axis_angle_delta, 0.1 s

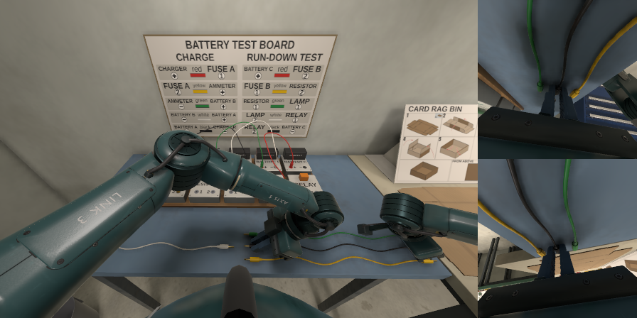R 311 -478 16, -1 -65 -76, 100 -1 -1, 10. L 315 -48 16, 1 62 -79, -100 1 0, 10. Base. Head 0 38. Camera 116 0 470, 79 0 -62, 0 -100 0

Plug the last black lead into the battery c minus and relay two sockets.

right position: 0.2 0.0 1.3; rotation: 0.78 -0.60 -0.19 1.3; gripper: 0.0
left position: 0.1 0.0 1.2; rotation: -0.95 -0.23 0.22 1.1; gripper: 0.0
base: 0.0 0.0 0.0
head: 0.0 -0.1
